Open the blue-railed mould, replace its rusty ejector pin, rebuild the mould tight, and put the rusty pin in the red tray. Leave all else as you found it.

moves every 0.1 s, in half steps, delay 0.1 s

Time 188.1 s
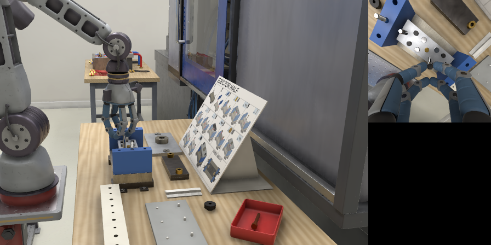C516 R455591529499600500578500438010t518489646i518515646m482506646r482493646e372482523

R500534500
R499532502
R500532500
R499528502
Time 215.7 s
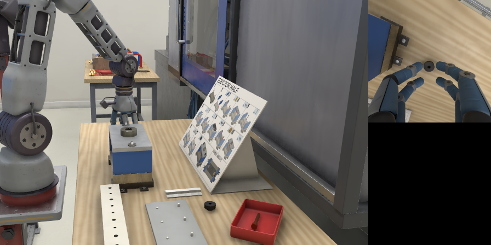C516 R450612591499600500439499579025t519479646i518520646m482521646r482479646e403483541

R503520500
R504538498
R504544498
R501534498
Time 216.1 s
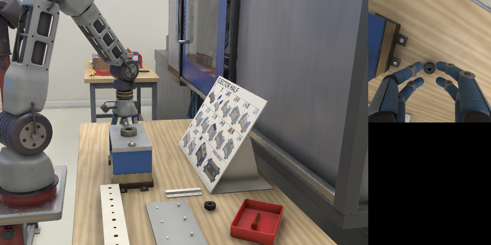C516 R450617590499600500439499579025t519479646i518520646m482521646r482479646e405484543

R500528500
R500522500
R500512500
hold
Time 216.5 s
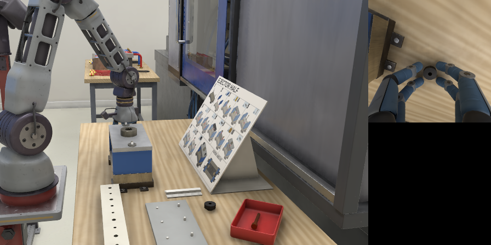C516 R450622590499600500439499579025t519479646i518520646m482521646r482479646e408486547

hold
R499500502t500501500i500499500m500499500r500501500
R497500500t500504500i500496500m500496500r500504500
hold
Rt500504500i500496500m500496500r500504500
Rt500504500i500495500m500496500r500504500
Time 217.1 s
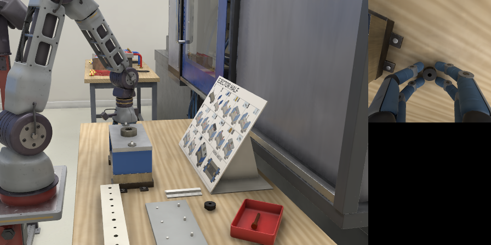C516 R450622590499600500439499579020t519482646i518518646m482518646r482482646e409486547

Rt500504500m500496500r500504500
Rt500504500i500495500m500496500r500504500
Rt500504500i500495500m500496500r500504500
Rt500504500i500495500m500496500r500504500
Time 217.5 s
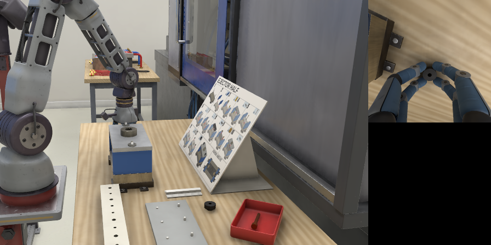C516 R450622590499600500439499579010t519487646i518513646m482514646r482486646e409486547

R500496500t500504500i500495500m500496500r500504500
R500480500t500504500i500501500m500495500r500499500
R500462500t500502499i500495498m500496498r500505498
R500452500t500505497i500489494m500490495r500511495
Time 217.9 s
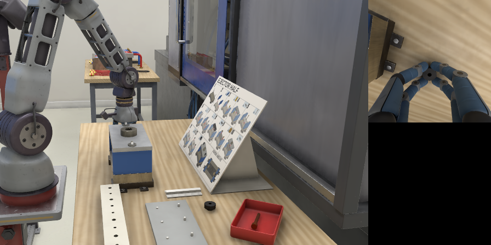C516 R450621590499600500439499579004t519491647i518510647m482511647r482488647e408485546

R500454500t499509495i500483492m500485492r500517492
R500468500
Rt499509496
Rr500514494
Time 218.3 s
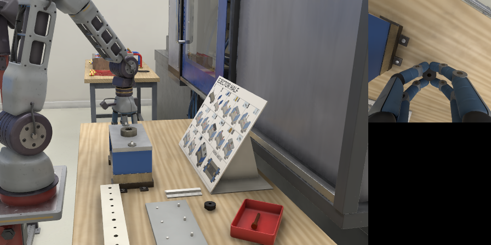C516 R450612590499600500439499579000t519492645i518507645m482508645r482491645e403483541

hold
hold
R501464493500476500500
R502428483501450498500
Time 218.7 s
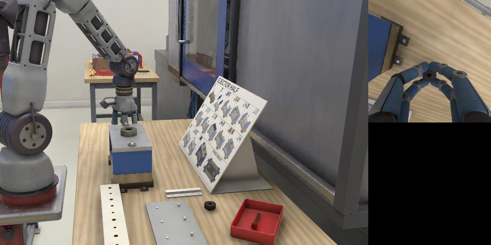C516 R450612590499600500438499579000t519492645i518507645m482508645r482491645e403483541

R503398476501432498500
R505396473500426500500
R506396463498424499500
R509408450498424499500
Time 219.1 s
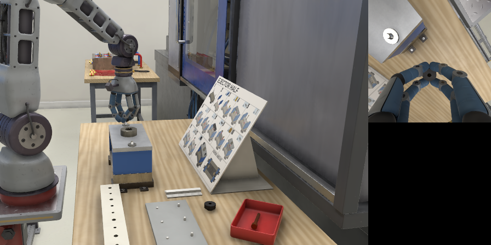C516 R451592586499600501409499542000t519492645i518507645m482508645r482491645e393481530

R512438425500424500500
R518474407499426502500
R516510408497434500500
R512528428498448499500
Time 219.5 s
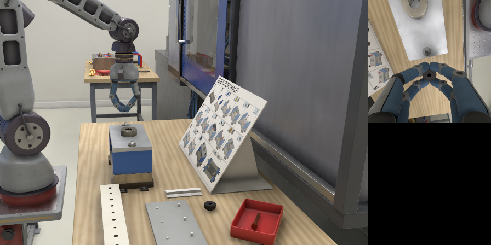C516 R454581570499600500400499492000t519492645i518507645m482508645r482491645e382481521

R506526460498470499500
hold
R501502498
R502500501500500500500
